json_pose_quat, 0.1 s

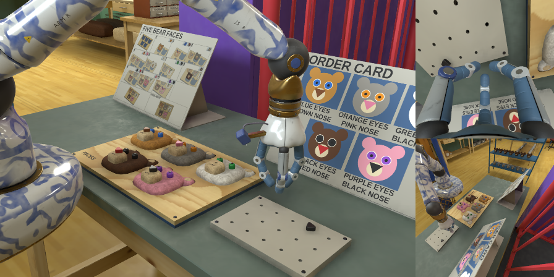R 484 -338 71, 0 0 -100, 75 67 -1, 19, tips 0 -17 147, 15 9 147, -15 9 147. Base. Camera -158 -793 488, 64 66 -38, 72 -69 0
{"arm": {"position": [0.484, -0.338, 0.071], "rotation": [0.002, -0.408, -0.913, 0.002], "gripper": 0.019, "thumb": [0.000, -0.017, 0.147], "index": [0.015, 0.009, 0.147], "middle": [-0.015, 0.009, 0.147]}, "base": [0.000, 0.000, 0.000]}

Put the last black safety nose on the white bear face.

{"arm": {"position": [0.471, -0.394, 0.067], "rotation": [-0.003, -0.396, -0.918, 0.003]}}
